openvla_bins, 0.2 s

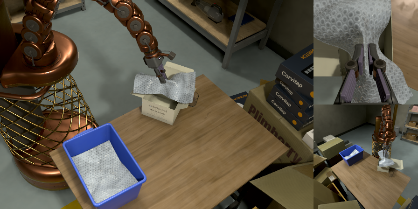R 30 -113 1443, 36 75 56, -42 66 -62, 7. Camera 1215, 6 -66 -75

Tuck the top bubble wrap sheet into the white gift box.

129 139 145 132 123 129 14
